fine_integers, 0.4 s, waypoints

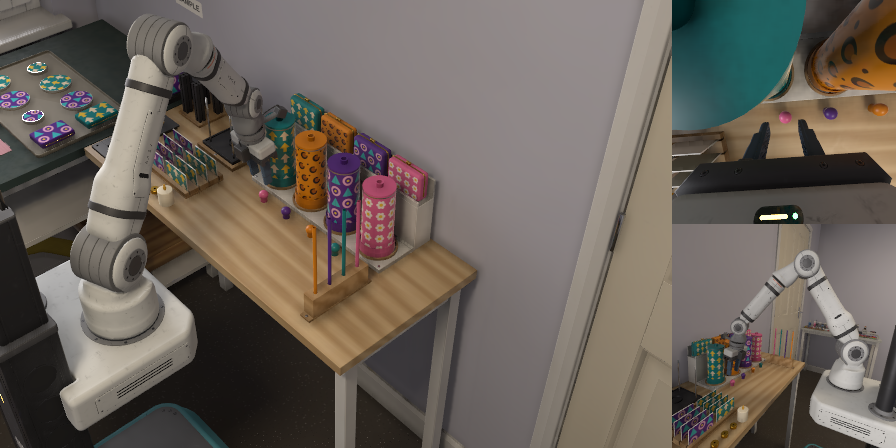R 553 179 82, 15 0 -99, 0 -100 0, 40. Base. Camera -421 -1155 1359, 51 56 -66, 74 -67 0
55339,17869,8164,31307,51,2362,3989,0,0,0

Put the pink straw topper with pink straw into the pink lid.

55667,17570,1941,31354,37,2506,3989,2,0,0
